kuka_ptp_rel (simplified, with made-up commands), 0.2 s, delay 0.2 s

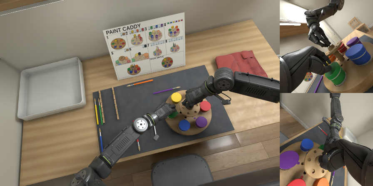R joints 45 43 -66 108 79 -60 -39, 411 -69 138, 1 -1 -100, -2 100 -1, 20, tips 12 22 104, 21 54 105, 5 55 105, -9 36 47, -18 35 43. L joints 24 43 -66 100 120 -14 -83, 417 17 85, 22 -53 -82, -31 76 -58, 3, tips 13 -33 103, 20 -48 105, 5 -48 105, -8 -34 55, -18 -33 50. Torso joints 790. Base. Camera 195 154 894, 40 0 -91, -22 -97 -9

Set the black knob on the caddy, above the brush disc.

R: PTP_REL {A1 -4.09, A2 -0.36, A3 2.05, A4 4.44, A5 -14.78, A6 -2.54, A7 20.43}
R: GRIP(5.6)
L: GRIP(32.2)
